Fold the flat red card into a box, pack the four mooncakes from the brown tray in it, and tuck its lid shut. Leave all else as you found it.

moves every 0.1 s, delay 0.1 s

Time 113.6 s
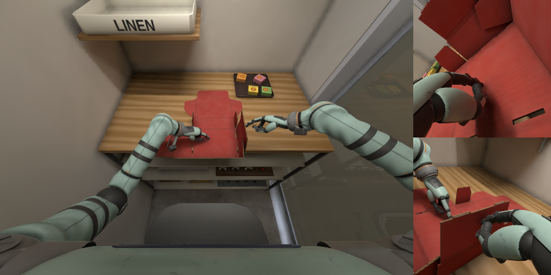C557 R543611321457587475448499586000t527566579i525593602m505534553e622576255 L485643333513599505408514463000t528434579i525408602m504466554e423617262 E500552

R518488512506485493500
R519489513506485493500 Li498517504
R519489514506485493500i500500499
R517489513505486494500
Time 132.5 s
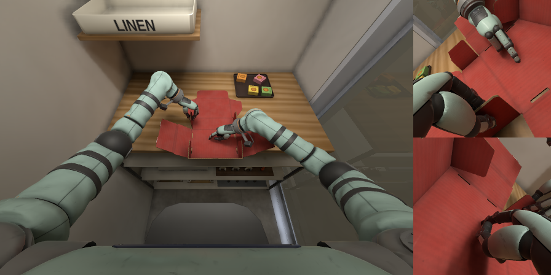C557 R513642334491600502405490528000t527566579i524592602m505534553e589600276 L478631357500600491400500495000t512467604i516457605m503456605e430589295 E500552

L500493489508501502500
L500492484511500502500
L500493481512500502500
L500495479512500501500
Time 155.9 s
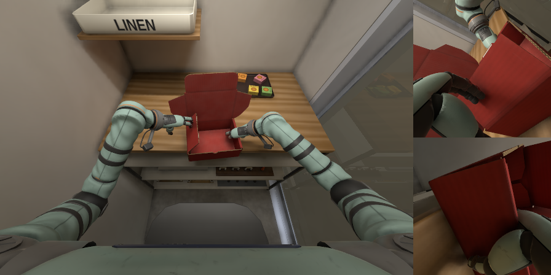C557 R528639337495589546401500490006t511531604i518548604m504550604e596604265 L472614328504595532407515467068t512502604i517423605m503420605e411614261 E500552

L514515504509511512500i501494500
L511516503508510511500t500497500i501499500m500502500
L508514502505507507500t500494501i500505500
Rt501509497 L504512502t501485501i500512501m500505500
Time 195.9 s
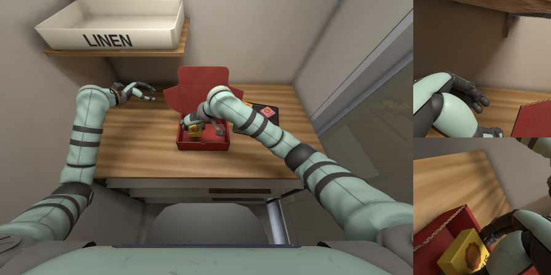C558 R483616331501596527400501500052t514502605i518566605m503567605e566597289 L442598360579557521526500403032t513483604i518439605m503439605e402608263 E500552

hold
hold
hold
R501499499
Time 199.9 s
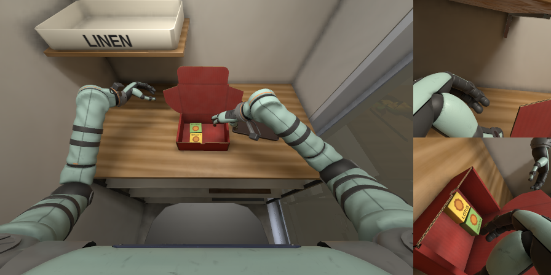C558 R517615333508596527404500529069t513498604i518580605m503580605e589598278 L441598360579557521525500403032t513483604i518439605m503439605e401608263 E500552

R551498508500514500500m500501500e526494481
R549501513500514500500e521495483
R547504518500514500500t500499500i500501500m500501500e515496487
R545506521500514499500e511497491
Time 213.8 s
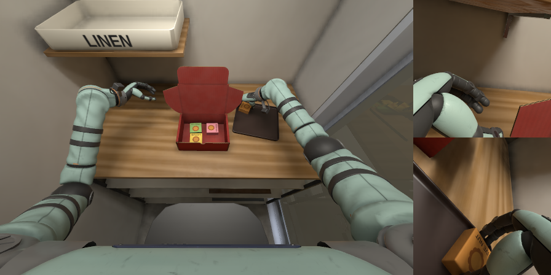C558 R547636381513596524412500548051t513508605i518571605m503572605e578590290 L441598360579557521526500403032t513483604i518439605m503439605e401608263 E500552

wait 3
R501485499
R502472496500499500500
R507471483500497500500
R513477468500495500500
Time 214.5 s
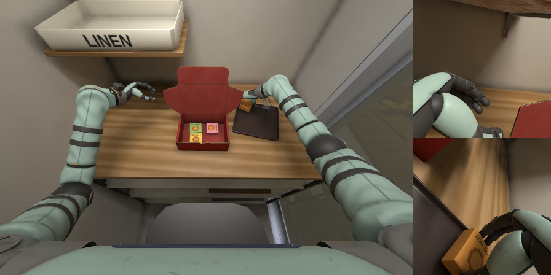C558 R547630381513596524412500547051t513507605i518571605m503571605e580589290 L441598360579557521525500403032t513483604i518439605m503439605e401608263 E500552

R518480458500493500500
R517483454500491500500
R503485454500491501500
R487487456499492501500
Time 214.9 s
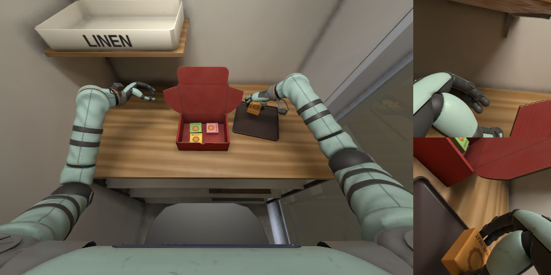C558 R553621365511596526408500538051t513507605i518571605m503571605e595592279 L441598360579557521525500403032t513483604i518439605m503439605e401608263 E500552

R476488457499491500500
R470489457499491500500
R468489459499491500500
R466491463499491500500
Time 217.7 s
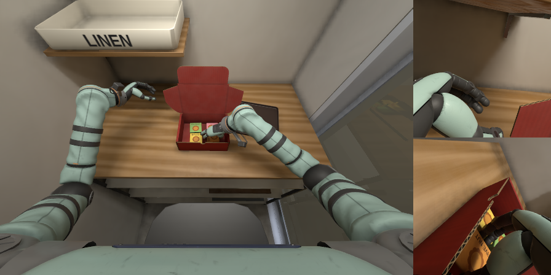C558 R503635331500596527400500500051t513508605i518571605m504571605e580605276 L441598360579557521526500403032t513483604i518439605m503439605e401608263 E500552

Rt500509500i499494500m500497500
Rt500503500i500498500m500499500
Rt501500500i500501500m500501500
Rt501499500i500502500m500502500
Rt501498500i500502500m500502500
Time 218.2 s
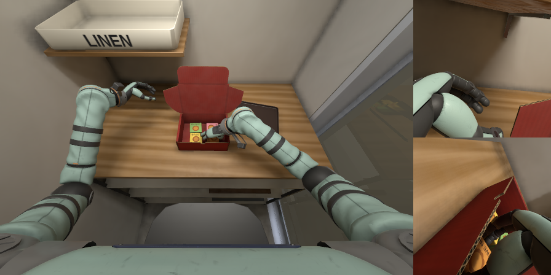C558 R503636331500596528400500500054t512506605i518572605m504572605e580606275 L441598360579557521526500403032t513483604i518439605m503439605e401608263 E500552

Rt500498500i500502500m500503500
Rt500494500i500505500m500505500
Ri500505500m500505500
Ri500504500
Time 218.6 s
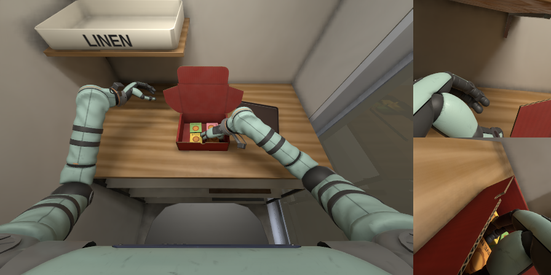C558 R503636331500596528400500500062t513502605i518576606m504576605e580606275 L441598360579557521526500403032t513483604i518439605m503439605e401608263 E500552

hold
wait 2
R500477498e500495506
R502455496500501500500
R509451494
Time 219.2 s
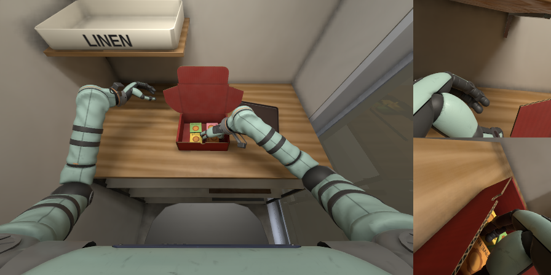C558 R503632331500596528400500500067t513499605i518579606m504579605e580605276 L441598360579557521526500403032t513483604i518439605m503439605e401608263 E500552

R516458493500502500500t500502500i500498500m500497500
R522474497499508502500i500499500m500499500
R527490503499514504500t500506500i500496500m500498500
R528498506498517504500t500503500m500496500e515506483
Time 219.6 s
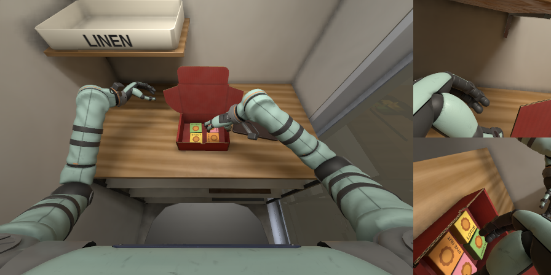C558 R509615329501596528400499506064t513501605i518577606m504577605e588598279 L441598360579557521525500403032t513483604i518439605m503439605e401608263 E500552

R528499506498518504500t500504500i500496500m500495500
R527499505499518504500t500504500i500496500m500495500
R527499505499517504500i500496500m500495500
R527499506499517504500t500504500i500496500m500495500
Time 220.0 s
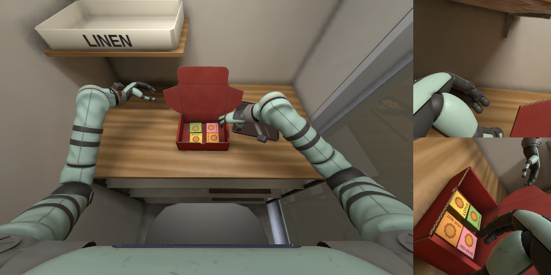C558 R521615332501597525406493532055t513505605i518573606m504573605e594600271 L441598360579557521525500403032t513483604i518439605m503439605e401608263 E500552

R527499506499518504500t500506500i500496500m500495500
R527499505499518504500t500504500i500495500m500495500e507505484
R527499505499517504500t500506500i500493500m500495500e506506484
R526502501499517504500i500495500m500495500
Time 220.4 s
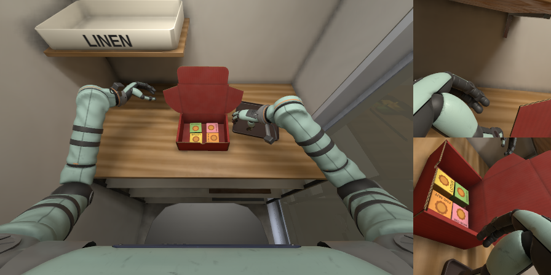C558 R533615335501597523418488556045t513511605i518568606m504567605e599601264 L441598360579557521525500403032t513483604i518439605m503439605e401608263 E500552

R524507497499518504500t500506500i500495500m500495500
R522511493499518504500t500509500i500494500m500495500
R521513491499517504500t500506500i500494500m500495500
R520514489499517504500t500504500i500494500m500495500
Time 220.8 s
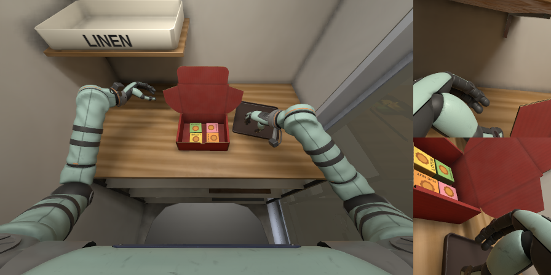C558 R544618334500598520437484576032t513517605i518561606m504561605e602605255 L441598360579557521525500403032t513483604i518439605m503439605e401608263 E500552

R520515489499518504500t500505500i500494500m500495500
R520515489499518504500t500505500i500494500m500495500
R520515490498517504500t500505500i500494500m500495500
R520514490498517504500t500505500i500494500m500495500
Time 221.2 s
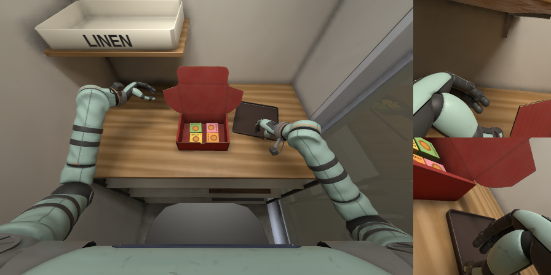C558 R553626330499598519461482590019t513523605i518554606m504555605e601610242 L441598360579557521525500403032t513483604i518439605m503439605e401608263 E500552

R519513490499516503500t500505500i500494500m500495500
R512508493500510502500t500506500m500495500
Rt500502499i500497499m500499500
Rt500507498i500496498m500498499
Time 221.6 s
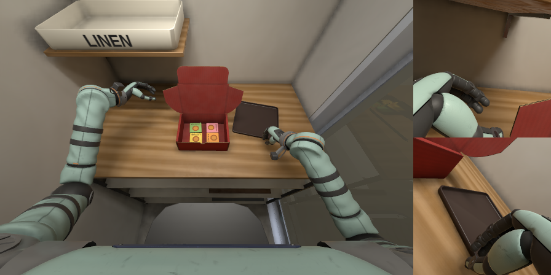C558 R561631327497598517482482597007t513529605i518547606m504549605e598613233 L441598360579557521525500403032t513483604i518439605m503439605e401608263 E500552

Rt499502500i500500499m500499500
Ri500501500
Ri500502501
R499498499
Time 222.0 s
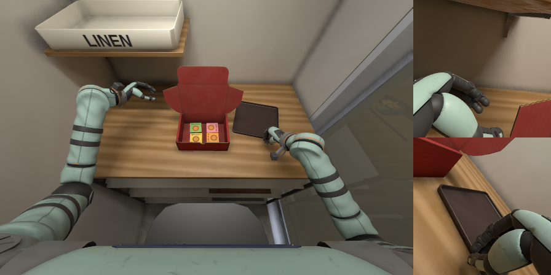C558 R561631327497598517483482597002t513532605i518546605m504547605e598613233 L441598360579557521526500403032t513483604i518439605m503439605e401608263 E500552

hold
hold
hold
R501511502
R502522505
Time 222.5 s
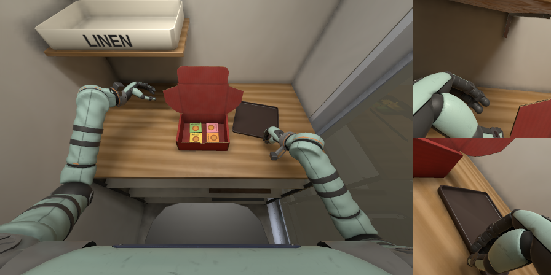C558 R560631327497598517483482597003t512532605i518547605m504547605e598613233 L441598360579557521526500403032t513483604i518439605m503439605e401608263 E500552

R502518508
R503508511
R503502517
R503500521
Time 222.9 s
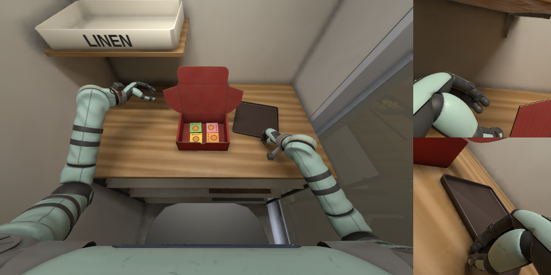C558 R561639331497598517483482597002t512532605i518546605m504547605e596614234 L441598360579557521526500403032t513483604i518439605m503439605e401608263 E500552

R502499525
R502498527m499501500
R502498527
R502499527
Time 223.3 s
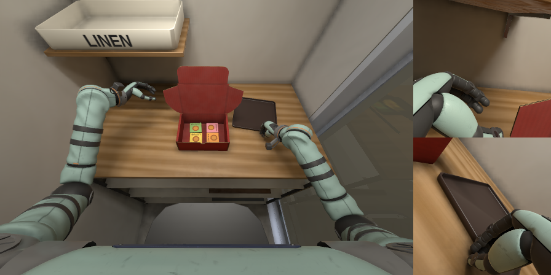C558 R562639342497598517483483597002t512532605i518546605m504546605e595613244 L441598360579557521526500403032t513483604i518439605m503439605e401608263 E500552

R501498527
R501498527m500501501
R502498527
R502498526
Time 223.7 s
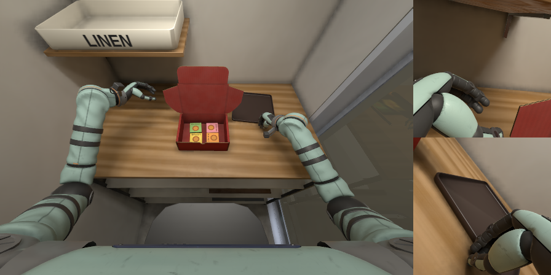C558 R563639354497598517482483597002t512532605i518546605m503546605e593610255 L441598360579557521526500403032t513483604i518439605m503439605e401608263 E500552

R501498526
R501498526
R501498522
R501498516
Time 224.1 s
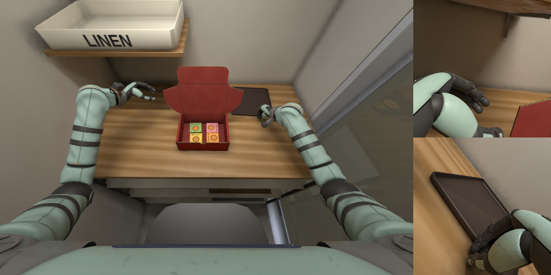C558 R564639366497599517482483597002t512532605i518546605m503547605e590607266 L441598360579557521526500403032t513483604i518439605m503439605e401608263 E500552

R501498508
hold
hold
hold
R498487480
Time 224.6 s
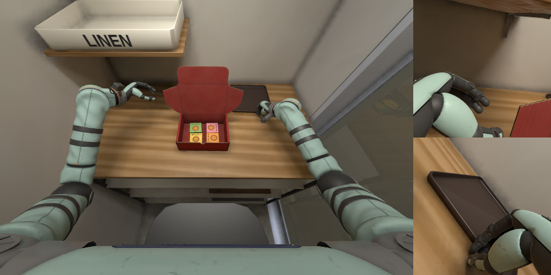C558 R564639371497598517483482597002t512532605i518546605m503547605e589605270 L441598360579557521526500403032t513483604i518439605m503439605e401608263 E500552

R496474463e510511474
R490466460e507509478
R483462465
R480461468
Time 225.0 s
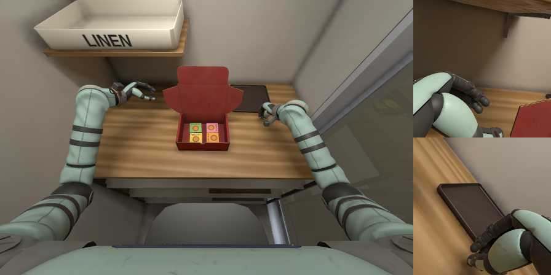C558 R561630359497598518483482597002t512532605i518546605m503547605e592608261 L441598360579557521525500403032t513483604i518439605m503439605e401608263 E500552

R480463472499500502500t500498500i500503500m500502500
R487472483496501508500t500497500
R493480494494501515500t500498500i500502500
R496484499494501518500t500496500i500504500m500504500
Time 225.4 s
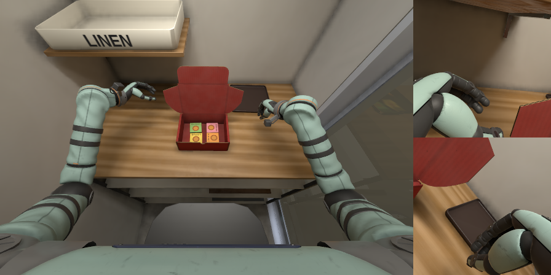C558 R554615348492598516484483597005t512531605i518548605m503548605e593609260 L441598360579557521525500403032t513483604i518439605m503439605e401608263 E500552

R496484500494501518500t500498500i500502500m500502500
R496484500494501518500t500495500i500505500m500505500
R496485499494501518500t500498500i500502500m500502500
R496486499494501518500t501494500i500506500m500506500
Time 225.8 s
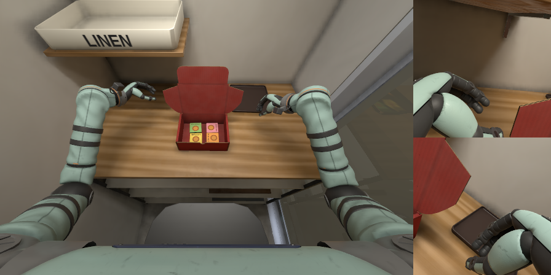C558 R551609348466594507490489599012t512527605i518551605m503551605e593607262 L441598360579557521526500403032t513483604i518439605m503439605e401608263 E500552

R496486500495501518500t501498500i500501500m500502500
R497485500495501518500t500493500i500506500m500506500
R496486500494502517500t500498500i500501500m500501500e495501503
R495489503496504516500t500494500i500506500m500506500
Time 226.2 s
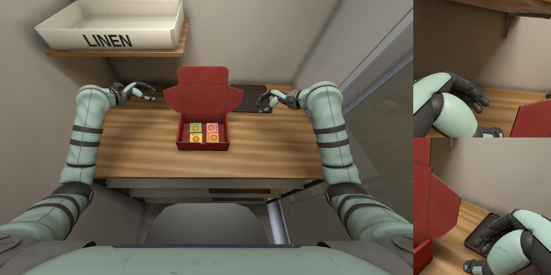C558 R549602348442581500493495600021t513523605i518556605m503556605e594606263 L441598360579557521526500403032t513483604i518439605m503439605e401608263 E500552

R494491507498507514500
R494494512499512512500
R493497517501515510500
R492498518501516509500
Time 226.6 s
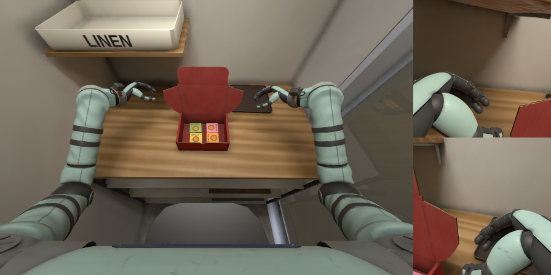C558 R546599352426567504505500600031t513518605i518561605m503562606e589608264 L441598360579557521526500403032t513483604i518439605m503439605e401608263 E500552

R492498516501516508500
R495498509501510505500
hold
hold
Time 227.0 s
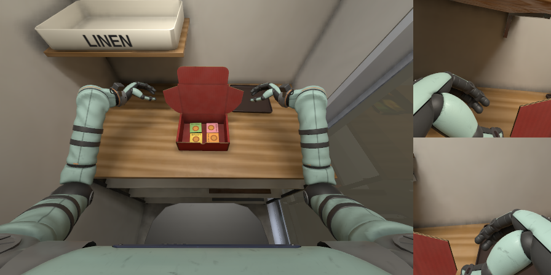C558 R543598359421558521525500597032t513517605i518562605m503562606e581612264 L441598360579557521526500403032t513483604i518439605m503439605e401608263 E500552

hold
hold
R489498498 L511498498
R478498498t500503500i500497500m500497500e484505503 L522498497t500498500i500502500m500502500
